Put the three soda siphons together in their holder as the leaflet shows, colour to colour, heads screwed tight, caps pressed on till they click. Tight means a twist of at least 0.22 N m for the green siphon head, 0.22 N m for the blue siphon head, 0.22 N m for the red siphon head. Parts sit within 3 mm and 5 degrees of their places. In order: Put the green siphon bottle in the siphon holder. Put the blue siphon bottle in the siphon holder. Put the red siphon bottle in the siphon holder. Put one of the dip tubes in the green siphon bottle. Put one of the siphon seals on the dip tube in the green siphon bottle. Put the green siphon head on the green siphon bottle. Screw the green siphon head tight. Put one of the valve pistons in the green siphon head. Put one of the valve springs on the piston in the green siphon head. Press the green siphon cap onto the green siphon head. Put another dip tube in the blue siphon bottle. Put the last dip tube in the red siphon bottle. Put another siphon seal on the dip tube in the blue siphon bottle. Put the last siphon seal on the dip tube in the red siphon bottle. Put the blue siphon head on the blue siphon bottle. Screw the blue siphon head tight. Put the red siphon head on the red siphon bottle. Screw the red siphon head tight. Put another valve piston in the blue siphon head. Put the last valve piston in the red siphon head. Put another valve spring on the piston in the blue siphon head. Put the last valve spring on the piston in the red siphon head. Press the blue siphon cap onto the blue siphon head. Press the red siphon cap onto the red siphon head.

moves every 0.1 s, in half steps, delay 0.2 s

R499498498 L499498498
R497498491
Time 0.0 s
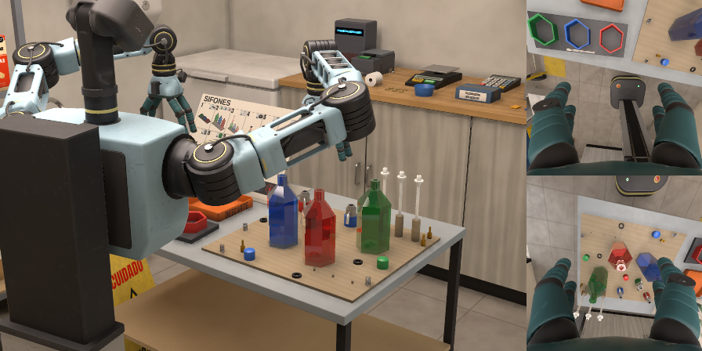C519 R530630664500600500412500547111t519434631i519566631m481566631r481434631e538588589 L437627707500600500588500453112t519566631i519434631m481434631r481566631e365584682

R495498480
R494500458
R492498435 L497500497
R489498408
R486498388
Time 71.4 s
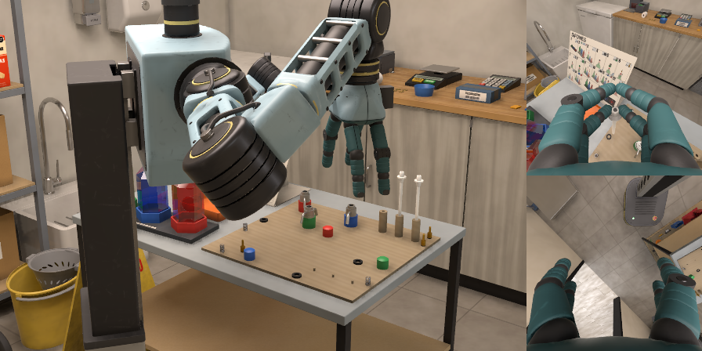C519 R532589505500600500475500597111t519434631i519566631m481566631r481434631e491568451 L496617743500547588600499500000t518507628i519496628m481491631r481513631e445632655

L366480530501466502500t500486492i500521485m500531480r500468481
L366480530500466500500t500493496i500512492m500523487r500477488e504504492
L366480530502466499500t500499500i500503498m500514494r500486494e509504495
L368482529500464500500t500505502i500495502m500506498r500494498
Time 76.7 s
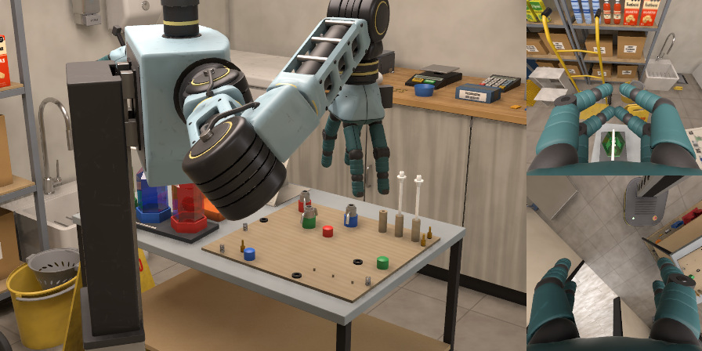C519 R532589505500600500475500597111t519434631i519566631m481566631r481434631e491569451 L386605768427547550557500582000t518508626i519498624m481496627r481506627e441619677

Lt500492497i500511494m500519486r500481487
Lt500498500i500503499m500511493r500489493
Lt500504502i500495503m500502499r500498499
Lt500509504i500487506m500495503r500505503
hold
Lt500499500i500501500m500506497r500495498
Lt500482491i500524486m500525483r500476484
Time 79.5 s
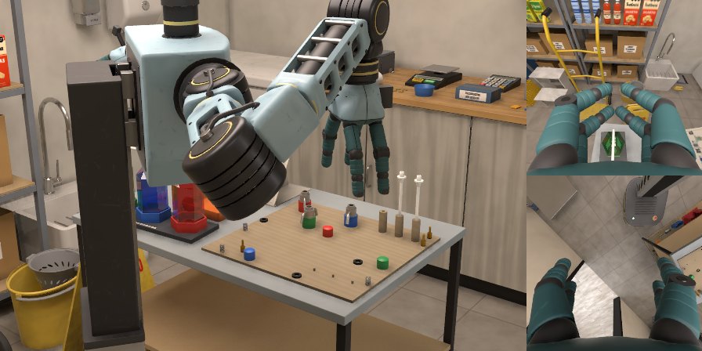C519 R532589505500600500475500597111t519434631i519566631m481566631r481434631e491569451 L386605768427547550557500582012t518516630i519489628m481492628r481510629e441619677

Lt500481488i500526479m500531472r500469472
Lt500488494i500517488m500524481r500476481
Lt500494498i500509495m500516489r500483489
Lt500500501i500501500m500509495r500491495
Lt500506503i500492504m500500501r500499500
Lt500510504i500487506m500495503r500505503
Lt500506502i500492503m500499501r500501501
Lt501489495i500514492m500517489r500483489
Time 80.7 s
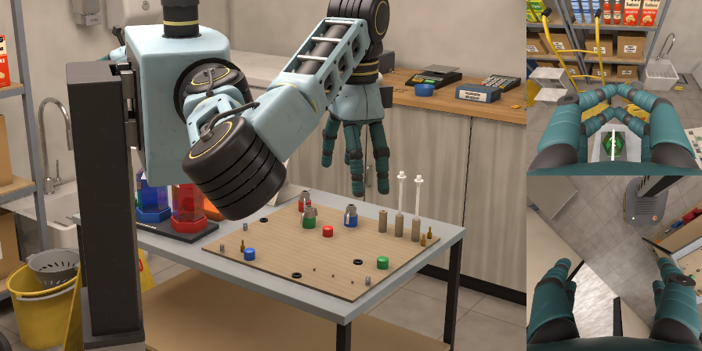C519 R532589505500600500475500597111t519434631i519566631m481566631r481434631e491569451 L386605768427547550557500582000t519508626i519499623m481496626r481506626e441619677

Lt500494497i500508495m500516489r500483489
Lt500501500i500500501m500509495r500491495
Lt500507503i500491504m500501501r500500501
Lt500510504i500486506m500495503r500505503
Lm500496503
Lt500493497i500507496m500511493r500489494
Lt500478489i500528482m500529479r500471480
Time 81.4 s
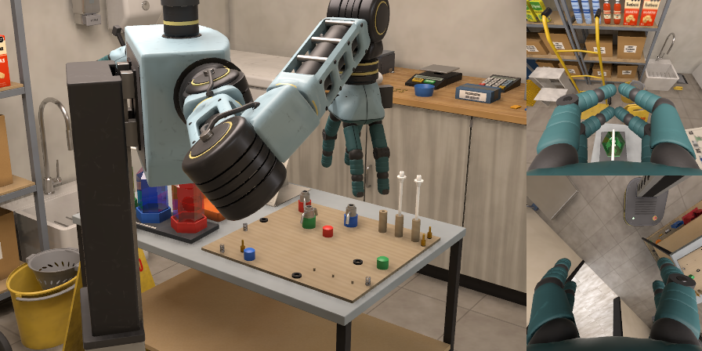C519 R532589505500600500475500597111t519434631i519566631m481566631r481434631e491569451 L386605768427547550557500582006t519515629i519492626m481494627r481508627e441619677

Lt500472483i500537471m500535468r500465469
Lt500481488i500527479m500532471r500468471
Lt500486492i500519487m500526478r500473478
Lt500492496i500511493m500519486r500481486
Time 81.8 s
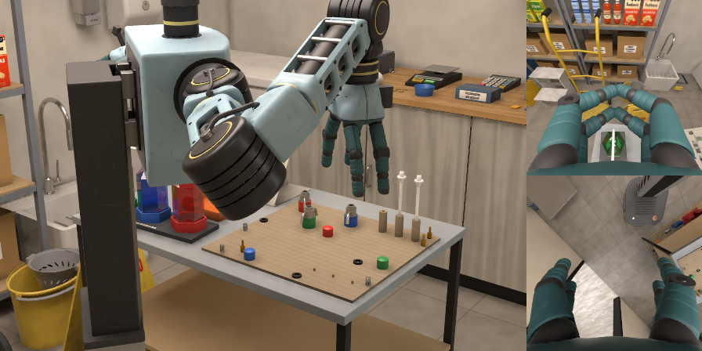C519 R532589505500600500475500597111t519434631i519566631m481566631r481434631e491569451 L386605768427547550557500582000t519509626i519499622m481496626r481506626e441619677

Lt500498500i500503499m500512493r500488493
Lt500504503i500495503m500504499r500496499
Lt500510504i500486506m500495503r500505503
hold
Lt500496497i500505497m500510494r500490494
Lt500479489i500527483m500528480r500472480
Lt500472483i500536472m500535469r500465469
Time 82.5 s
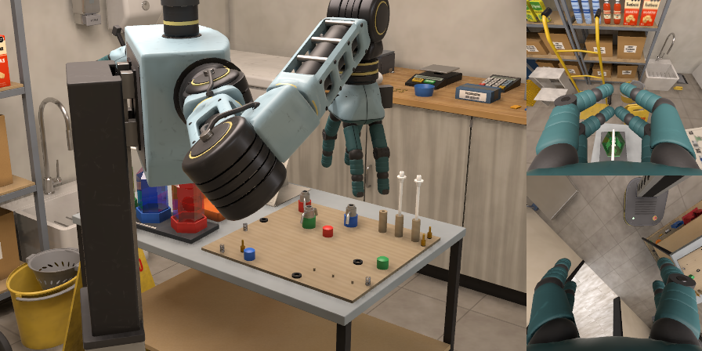C519 R532589505500600500475500597111t519434631i519566631m481566631r481434631e491569451 L386605768427547550557500582012t519517630i519489627m481493628r481509628e441619677

Lt500481488i500526479m500532471r500468472
Lt500486492i500519486m500526478r500473478
Lt500492496i500511493m500519486r500480486
Lt500498500i500503499m500512493r500488493
Lt500504503i500494503m500504499r500496499
L499498498t500510504i500486506m500495503r500505503
L495492498504498505500
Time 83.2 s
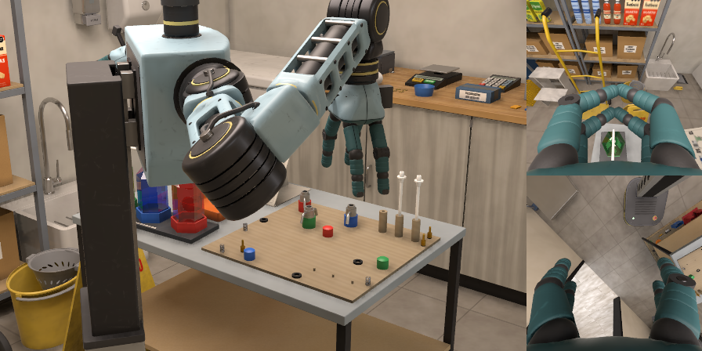C519 R532589505500600500475500597111t519434631i519566631m481566631r481434631e491569451 L386605768427547550557500582000t519510627i519498623m481496626r481506626e441619677

L483476495510496516500t500498499i500502499m500507496r500493496
L468454492520494533500t500481491i500524486m500525483r500474483
L458426489529494553500t500471483i500537471m500536468r500463469
L461396486540498573500t500478486i500529477m500533470r500467471
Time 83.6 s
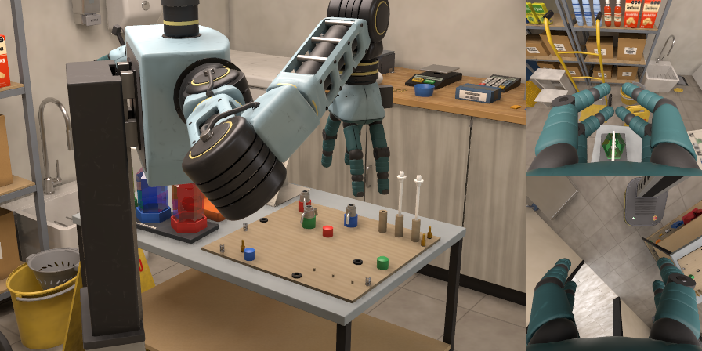C519 R532589505500600500475500597111t519434631i519566631m481566631r481434631e491569451 L385603768425542551556500583008t519514629i519491626m481495627r481507627e440620676

L482370485544508590500t500484491i500521485m500529476r500471477e457524443
L519354487543524606500t500490495i500513492m500522484r500478484e448524431
L568356495535544619500t500496499i500505498m500514491r500486492e441522421
L625380505519564627500t500503501i500497502m500506497r500495497e432516414
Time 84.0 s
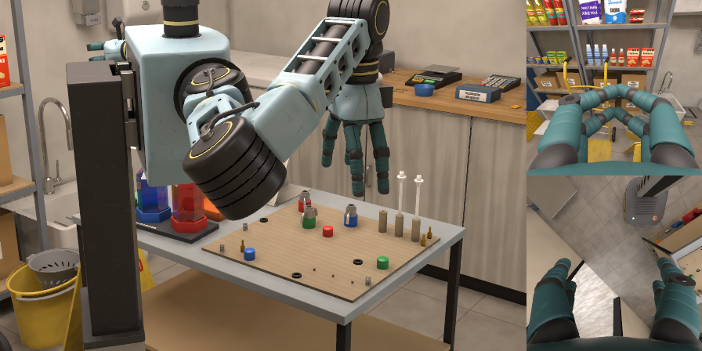C519 R532589505500600500475500597111t519434631i519566631m481566631r481434631e491569451 L379584766417497555555504583000t519508626i519499622m481496626r481505626e433623668

L672428514495580631500t500509503i500488505m500497502r500503502e426506409
L705488517467588630500t500509504i500486506m500495503r500505503e422492409
L713554510442584626500t500499500i500501500m500507497r500493497e419480414
L697612495422574623500t500482491i500523486m500525483r500475483e417468421
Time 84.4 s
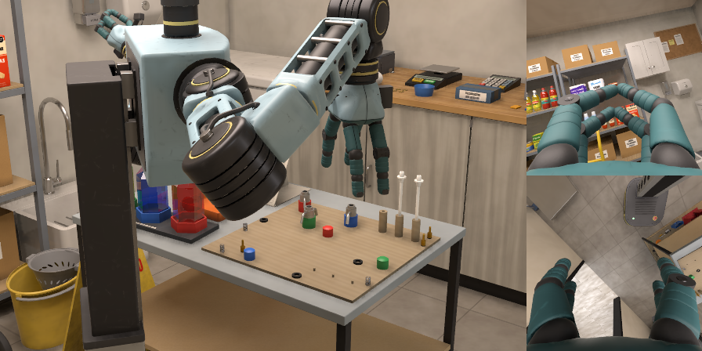C519 R532589505500600500475500597111t519434631i519566631m481566631r481434631e491569451 L400564768462445575566540563005t519514629i519493626m481494627r481508627e422625655

L662652473410558618500t500472482i500537471m500536468r500464468e415456428
L611674453404542614500t500479487i500529477m500533470r500467471e414444437
L553680435404524608500t500485491i500521485m500529476r500471477e421440445
L498670422409508597500t500490495i500513491m500522483r500478484e433442454
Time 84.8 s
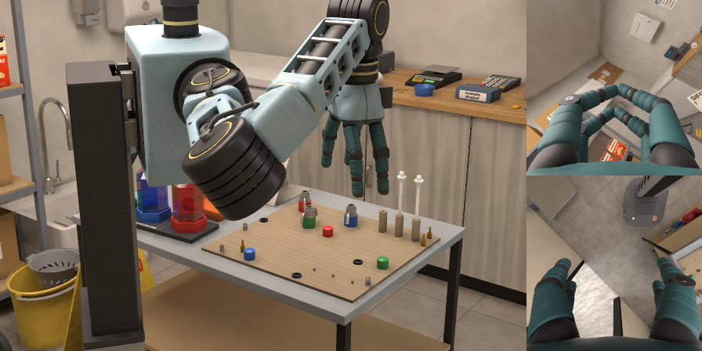C519 R532589505500600500475500597111t519434631i519566631m481566631r481434631e491569451 L430579768522471593541590518000t519508626i519499623m481496626r481506626e414623645

L460644415420496587500t500496499i500505497m500514491r500486491e446446460
L437614416431486575500t500503502i500496502m500506497r500494497e455452467
L431582424445484562500t500509504i500488505m500497502r500503502e465458474
L437554440457482547500t500509504i500486506m500495503r500505503e473466484
